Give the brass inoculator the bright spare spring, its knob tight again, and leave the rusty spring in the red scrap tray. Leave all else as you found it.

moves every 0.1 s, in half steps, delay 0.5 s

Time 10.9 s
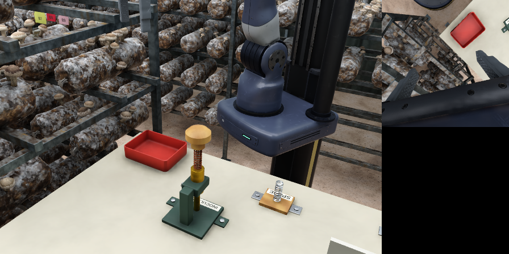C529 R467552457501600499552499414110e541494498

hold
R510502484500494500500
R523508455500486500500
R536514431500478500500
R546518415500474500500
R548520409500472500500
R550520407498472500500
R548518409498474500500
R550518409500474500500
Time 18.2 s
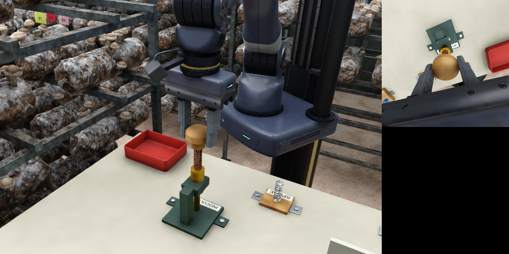C529 R503585383501600500419500559045e536509459

R500498504498608502500
R500498504498610500500
R500498504498610500500
R500498502500608500500
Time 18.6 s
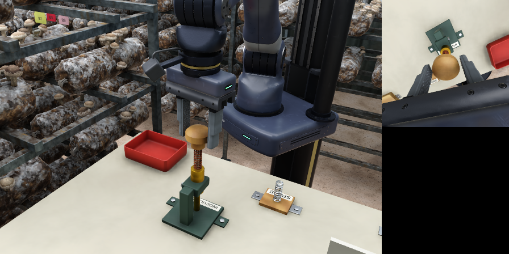C529 R503585383501600500431500572055e536509459

R500498502500610500500
R500498502498608500500
R500498504498610500500
R500498504498610500500
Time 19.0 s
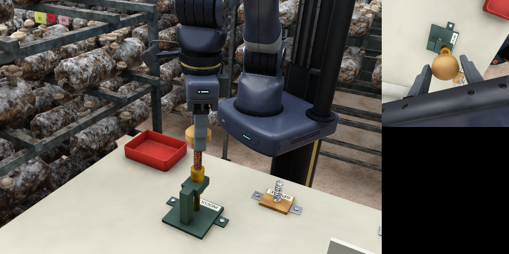C529 R503585383500600500505500600055e537509459

R500498502500608500500
R500498502500608500500
R500498502498608500500
R500498504498610500500
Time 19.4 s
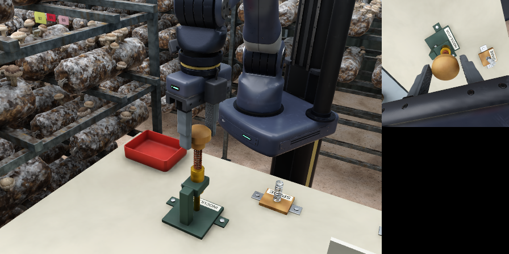C529 R503585383500600500576500565055e537509459

R500498504500608500500
R500498502500610500500
R500498502498610500500
R500498504498610500500
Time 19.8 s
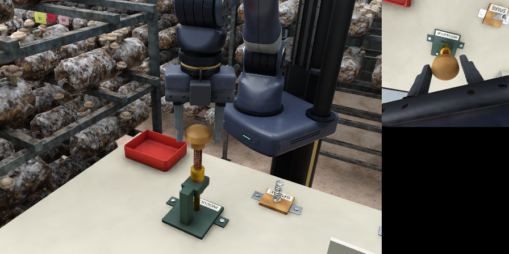C529 R503585383500600500599500488055e537509459

R500498504500610500500
R500500502500608500500
R500500502498610502500
R500498502498608502500
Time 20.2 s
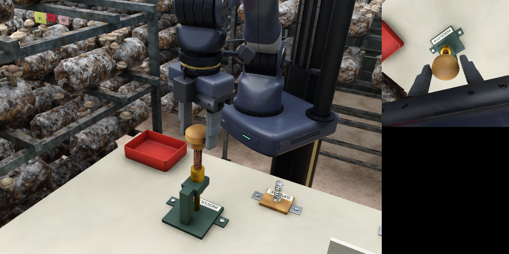C529 R503585383500600500558500419055e537509459

R500496502498610500500
R500498502498610500500
R500500504500608500500
R500498504500610500500
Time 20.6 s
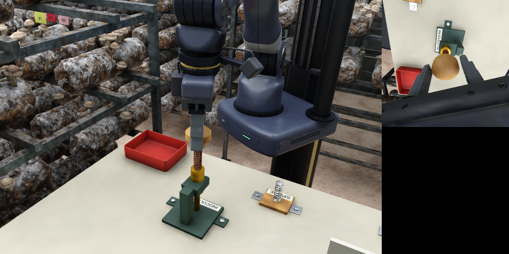C529 R503585383500600500479501402055e536509459

R500498502498602500460
R500498502498566500460
R500498504500520500460
R500498504500462500490
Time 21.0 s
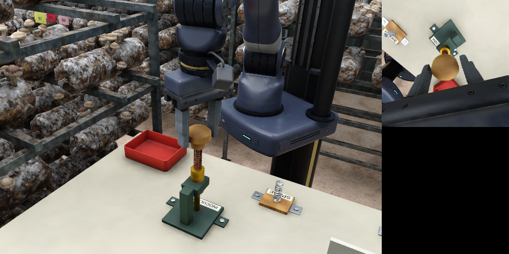C529 R503585383500600500414500449055e537509459

R500498504500414500490
R500498504502394500490
R500498504502390500500
R500496504502388500500
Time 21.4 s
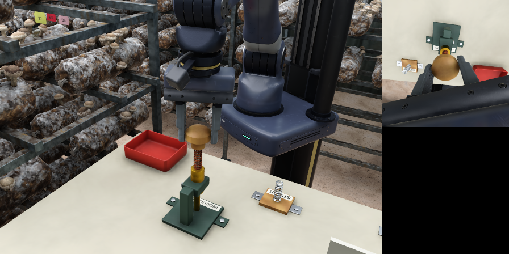C529 R503585383500600500401500515046e536509459

R500496504502388500500
R500496504502390500500
R500496502502392500500
R500496502502390500500
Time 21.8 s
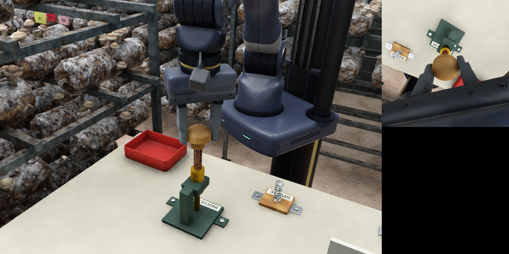C529 R503585383500600500406500466045e537509459

R500496502502390500500
R500496504502390500500
R500496504502390500500
R500496504504390500500
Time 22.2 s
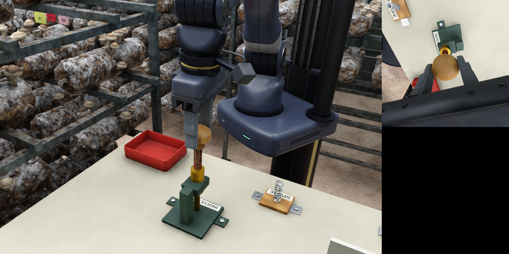C529 R503585383500600500464500407045e537509459

R500494502504390502500
R500494502502390502500
R500494502502390502500
R500494502502388502500
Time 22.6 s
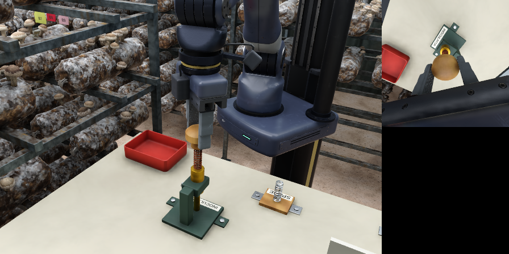C529 R503585383500600499544499410045e537509460

R500494502500390502500
R500494502500390500500
R500494502500390500500
R500494502500388500500
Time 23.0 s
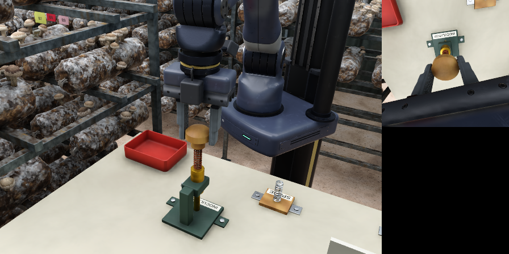C529 R503585383501600500596499472045e536509459

R500494502500390500500
R500494502500390500500
R500492502502390500500
R500492502502388500500
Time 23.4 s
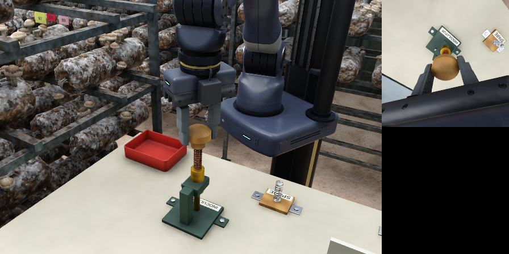C529 R503585383500600500585500552045e536509459

R500492502500390500500
R500492504500388500500
R500492504502398500500
R500492504502436500500
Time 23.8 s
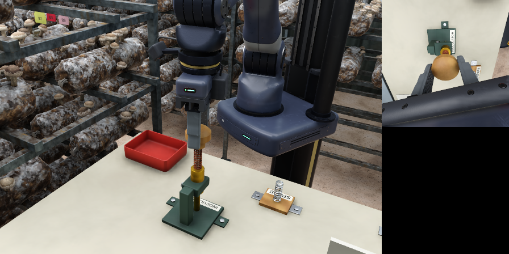C529 R503585383500600500519500598045e536509459

hold
R500492504500496502500
hold
hold
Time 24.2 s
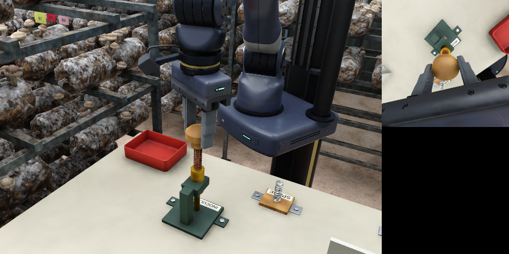C529 R503584383500600500439501579045e537509459

R500494504500504500510
R500496504500514500500
R500498504500550502500
R502502502500588502500
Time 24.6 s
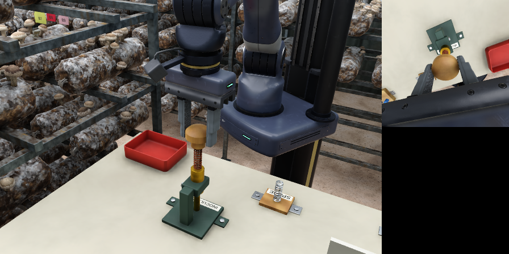C529 R503584383501600500419501559045e536509459

R502502502500606500500
R500500502500610500500
R500500502498610500500
R500500502498610500500
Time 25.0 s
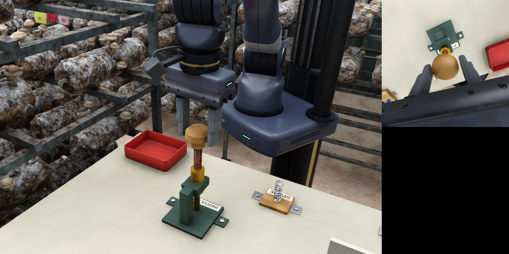C529 R503584383501600500422501563055e536509459

R500498504500610500500
R500498502500610500500
R500498502498608500500
R500498504498610500500
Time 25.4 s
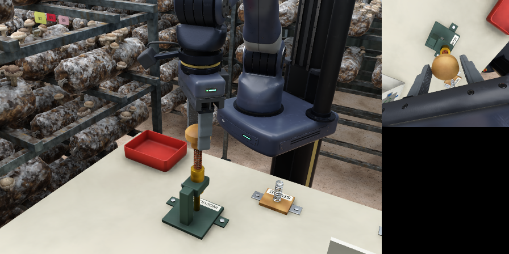C529 R503584383500600500484500599055e537509459

R500498504498610500500
R500498502500608500500
R500498502500610500500
R500498502498610500500
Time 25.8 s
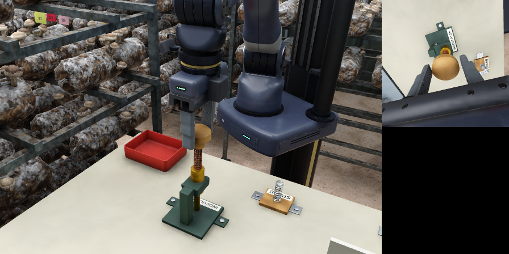C529 R503584383500600500561500579055e537509459

R500498504498608500500
R500498504500610500500
R500498502500610500500
R500498502498610500500
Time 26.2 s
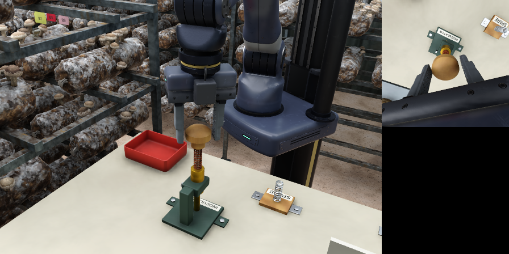C529 R503584383500600500600500509055e537509459

R500498504498610500500
R500498504500608500500
R500498502500608500500
R500498502498610502500
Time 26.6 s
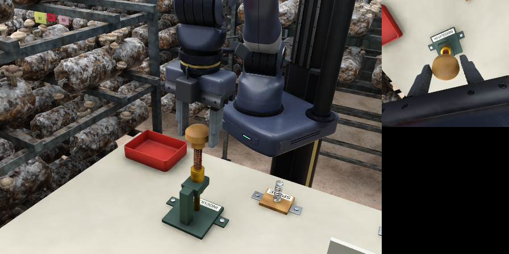C529 R503584383500600500573500432055e537509459

R500498504498610502500
R502498504498610500500
R500498502498608500500
R500498502500610500500
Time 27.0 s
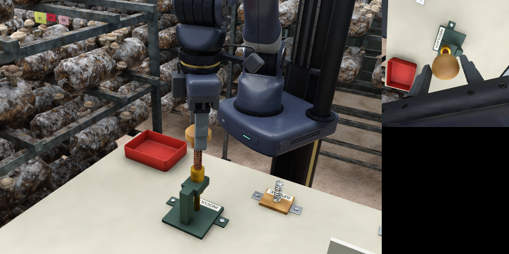C529 R503584383500600500500500400055e536509459

R500500502500608500500
R500500504498602500460
R500498504498566500460
R500496504500522500460
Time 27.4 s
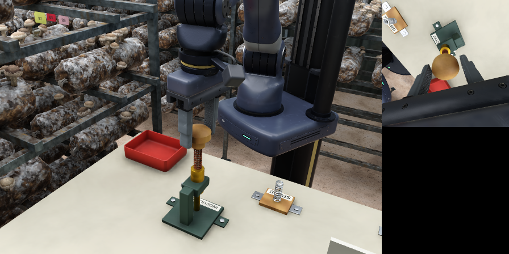C529 R503584383500600500427500432055e537509459

R500496502500462500490
R500496502500414500490
R500496502500394500490
R500496502500390500500
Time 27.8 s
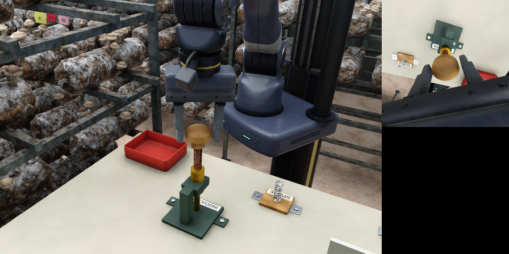C529 R503585383500600500400500506049e536509459

R500496502502388500500
R500496502502390500500
R500496502502388500500
R500496502502390500500
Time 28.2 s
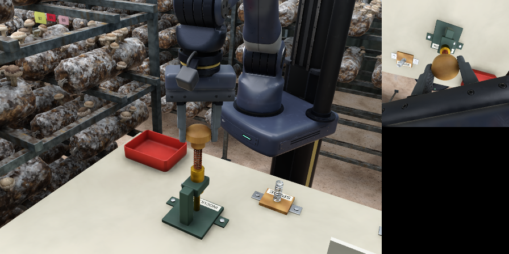C529 R503584383500600500401500485045e536509459

R502494502502390500500
R502494502502388500500
R500494504502388500500
R500494504504390500500
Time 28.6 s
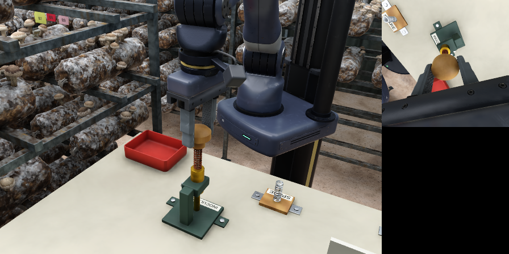C529 R503584383500600500444500417045e537509459

R500494504504390500500
R500494504502390500500
R500494504502390502500
R500494504502390502500
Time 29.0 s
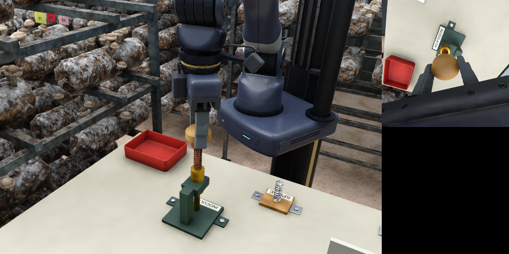C529 R503584383500600499525499403045e537509460

R500494504502390500500
R500494504502390502500
R500492504500392502500
R500492504500390500500
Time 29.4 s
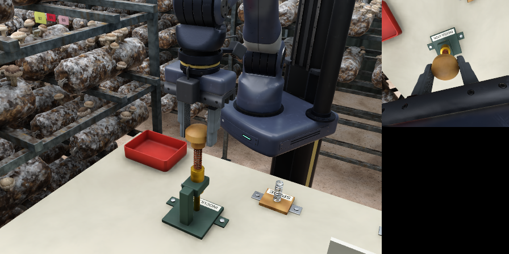C529 R503584383500600499589499453045e536509459

R500492504500388500500
R500492504500388500500
R500492504502390500500
R500492504502390500500
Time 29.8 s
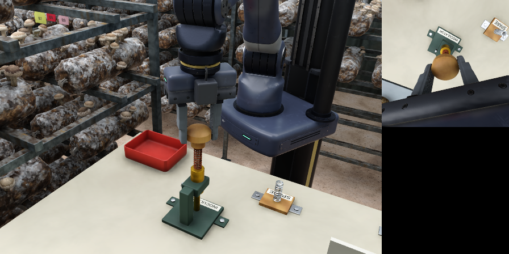C529 R503584383500600500594500534045e537509459

R500492502502388500500
R500492502502390500500
R500492502500390500500
R500492502500398500500
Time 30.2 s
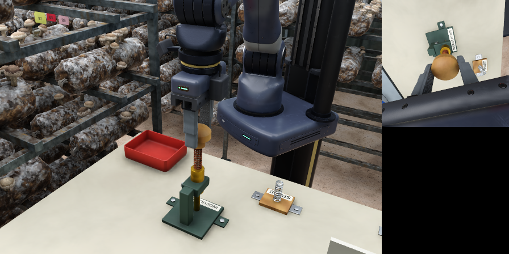C529 R503584383500600500538500593045e537509460

R500492502500436502500
R500492502500478502500
hold
hold
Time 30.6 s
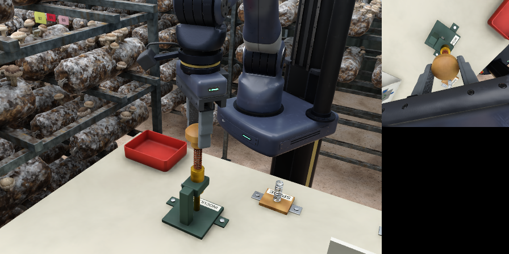C529 R503584383501600500457500590045e536509459

R500494502500504500510
R500496502500514500500
R500496502500550502500
R500502504500588502500
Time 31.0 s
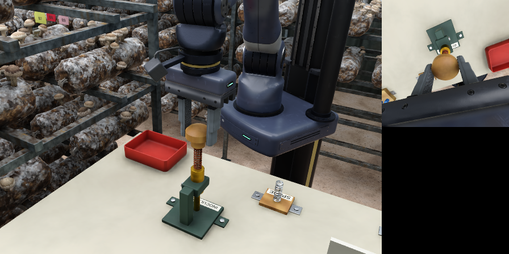C529 R503584383501600500419501559045e537509459

R500502504500606500500
R500500504500610500500
R500498502500610500500
R502498502498608500500
